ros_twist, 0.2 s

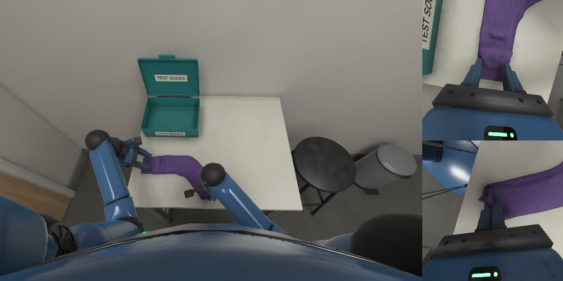R 307 1 816, 4 3 -100, 81 59 5, 6. L 430 275 843, 5 -48 -88, -100 -3 -4, 46. Base. Head 0 60. Camera 96 0 1600, 50 0 -87, 0 -100 0

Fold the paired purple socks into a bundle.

right_twist: {linear: {x: 0.000, y: 0.000, z: 0.000}, angular: {x: 0.00, y: 0.00, z: 0.00}}
right_gripper: {position: 0.007}
left_twist: {linear: {x: -0.005, y: -0.054, z: -0.042}, angular: {x: -0.08, y: 0.13, z: 0.00}}
left_gripper: {position: 0.060}
cmd_vel: {linear: {x: 0.000, y: 0.000}, angular: {z: 0.00}}
head: {pan: 0.00, tilt: 0.00}
